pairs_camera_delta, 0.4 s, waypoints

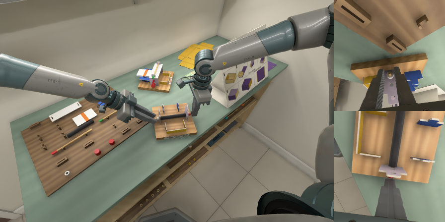R 127 10 695, 0 65 76, -17 -75 64, 0. L -63 33 672, 69 38 62, -16 -75 64, 22. Base. Camera 577, 0 -65 -76

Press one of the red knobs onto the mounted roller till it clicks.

R: position x=-1 y=+0 z=+0 | L: position x=-78 y=+24 z=-54 rotation rx=-0.2 ry=+18.6 rz=+21.1
